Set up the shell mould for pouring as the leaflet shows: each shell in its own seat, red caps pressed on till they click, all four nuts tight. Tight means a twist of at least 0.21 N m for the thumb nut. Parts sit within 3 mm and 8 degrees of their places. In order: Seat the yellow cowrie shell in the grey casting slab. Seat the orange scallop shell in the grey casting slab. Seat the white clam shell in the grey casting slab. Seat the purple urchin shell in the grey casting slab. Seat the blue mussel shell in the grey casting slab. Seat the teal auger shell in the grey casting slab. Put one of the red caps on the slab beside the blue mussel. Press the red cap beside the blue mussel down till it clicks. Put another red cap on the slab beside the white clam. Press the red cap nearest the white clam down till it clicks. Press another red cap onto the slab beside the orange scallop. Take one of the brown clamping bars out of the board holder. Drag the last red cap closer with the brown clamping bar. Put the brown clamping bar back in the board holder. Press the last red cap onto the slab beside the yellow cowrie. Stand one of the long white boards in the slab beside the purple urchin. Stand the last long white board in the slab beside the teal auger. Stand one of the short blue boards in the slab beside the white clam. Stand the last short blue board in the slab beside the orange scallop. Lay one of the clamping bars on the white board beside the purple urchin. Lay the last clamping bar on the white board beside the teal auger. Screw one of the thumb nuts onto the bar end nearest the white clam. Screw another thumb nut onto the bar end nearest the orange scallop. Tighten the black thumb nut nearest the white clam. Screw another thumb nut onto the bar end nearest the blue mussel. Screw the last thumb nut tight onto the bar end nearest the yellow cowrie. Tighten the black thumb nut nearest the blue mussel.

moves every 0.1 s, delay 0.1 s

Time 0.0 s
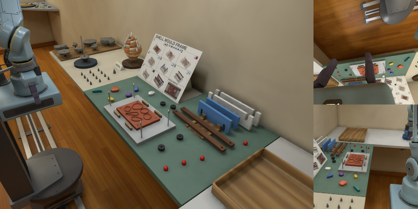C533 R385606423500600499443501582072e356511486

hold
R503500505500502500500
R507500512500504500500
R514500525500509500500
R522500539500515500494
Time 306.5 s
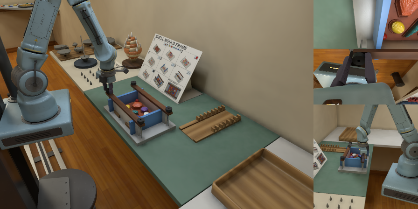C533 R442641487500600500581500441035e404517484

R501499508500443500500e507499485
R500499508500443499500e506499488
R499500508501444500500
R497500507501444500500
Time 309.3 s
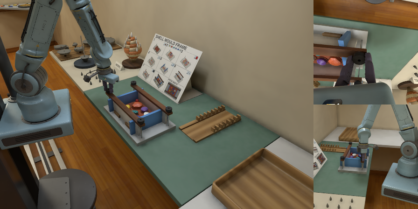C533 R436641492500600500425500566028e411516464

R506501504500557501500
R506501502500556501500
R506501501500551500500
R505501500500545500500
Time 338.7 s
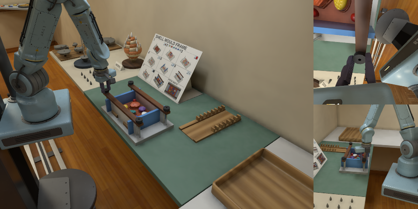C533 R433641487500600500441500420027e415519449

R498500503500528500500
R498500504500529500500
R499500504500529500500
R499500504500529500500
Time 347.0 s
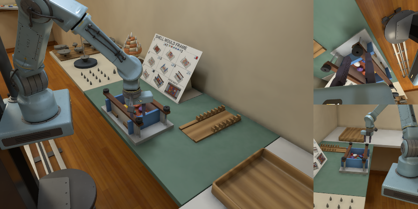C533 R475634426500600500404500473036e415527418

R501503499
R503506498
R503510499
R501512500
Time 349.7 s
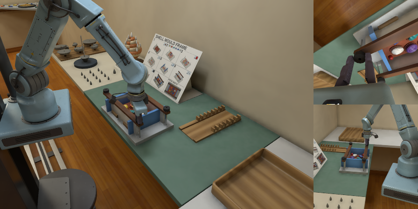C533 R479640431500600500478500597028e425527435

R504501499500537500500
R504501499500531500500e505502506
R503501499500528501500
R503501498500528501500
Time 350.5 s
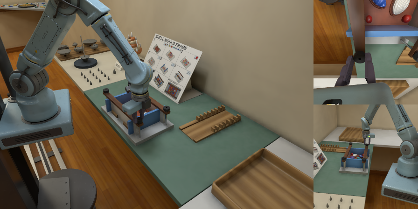C533 R482640430500600500570499571028e428528444

R501502497500527501500
R501502496499527501500
R501502496499527501500
R500502496500527501500
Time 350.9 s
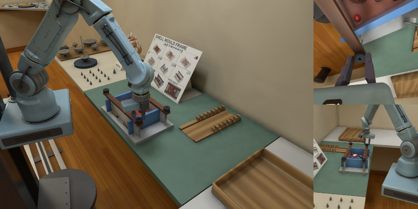C533 R483640429501600500593499536028e430529448

R500502496500527501500
R499502496500527501500
R499502496500527501500
R499502496500527501500
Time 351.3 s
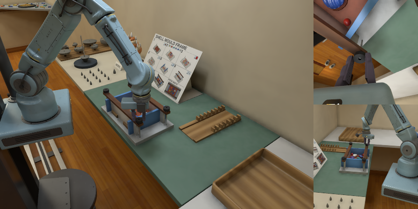C533 R484640428501600500600499495028e431530452

R498502496500528501500
R498502496500528502500
R497502496500527502500
R497502496500527501500
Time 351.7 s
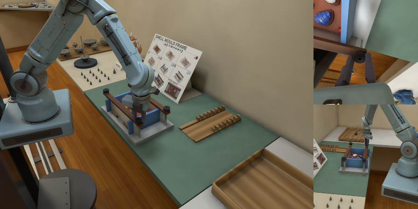C533 R484640426501600500589499455028e433531456

R496502496500528501500
R496502497500528501500
R496502497500528501500
R496502497500527501500e503504506
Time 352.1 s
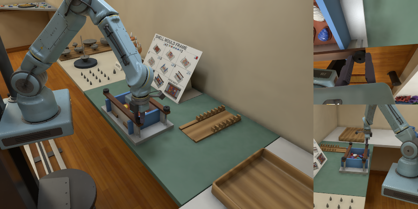C533 R483639425501600500563499423028e434532460

R495502498500528501500
R495503498500527501500
R496503499500521501500
R501500501500493500500
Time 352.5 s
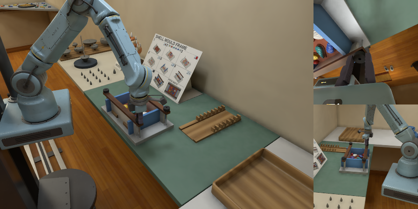C533 R482639424501600500528500404028e435534463

hold
hold
R500500500
hold
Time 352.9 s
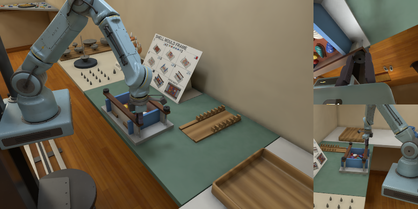C533 R482639424501600500534499406028e435533463

R500500500500501500500
R499500500500506500500
R499500499500509500500
hold
R499500500500503500500
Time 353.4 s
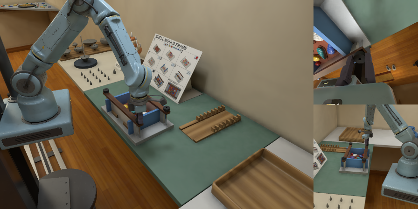C533 R482639424501600500528499404028e435534464

hold
hold
R500500500500502500510
R500500500500502500508
hold
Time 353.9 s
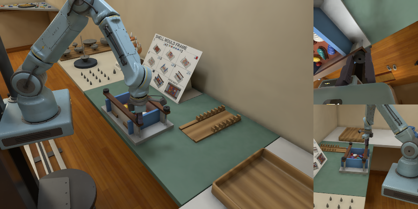C533 R482639424501600500526499404030e435534464

hold
R500497500
R500489498
R498477498500500500503
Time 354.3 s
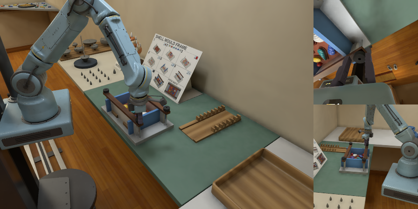C533 R482639424501600500525499403036e435534464

R492464500
R484455505500500500517
R473454510
R469461511500500501515
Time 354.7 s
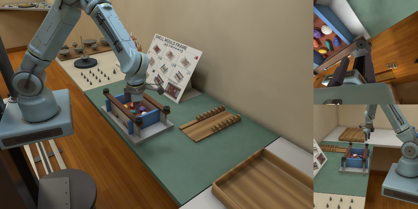C533 R478624424501600500525499403045e425525466

R474473509
R485486505
R494496501
hold
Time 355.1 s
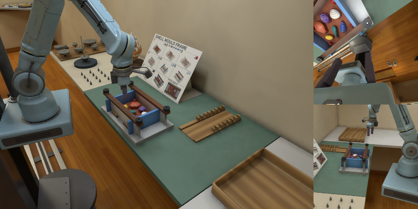C533 R468612428501600500525500403060e410517467

hold
hold
hold
hold
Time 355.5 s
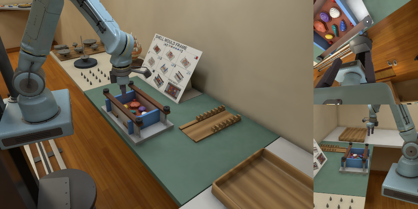C533 R467612428501600500525500403060e410516467

hold
hold
hold
hold
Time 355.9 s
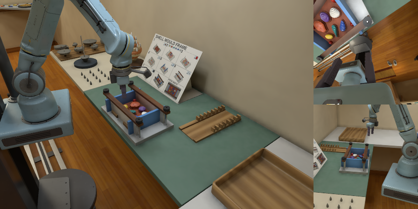C533 R467612428501600500525500403060e410516467

done
